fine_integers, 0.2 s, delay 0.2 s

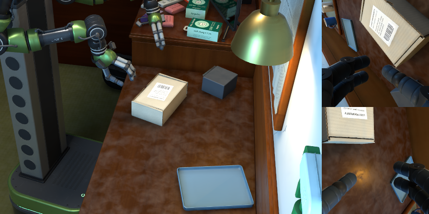R 343 -80 921, 69 13 -72, 73 -4 69, 48, tips 0 -34 146, 12 32 147, -12 32 146. L 375 230 909, 48 -67 -58, -8 62 -78, 16, tips 0 17 146, 12 -16 146, -12 -16 146. Base. Camera 916 -1475 1955, -23 76 -61, 94 33 4
34259,-7989,92129,18086,18278,8608,4839,0,-3378,14604,1151,3180,14671,-1151,3163,14621,37539,23033,90945,-3925,24430,-11515,1617,0,1748,14582,1152,-1563,14632,-1151,-1596,14614,0,0,0

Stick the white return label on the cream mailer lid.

done
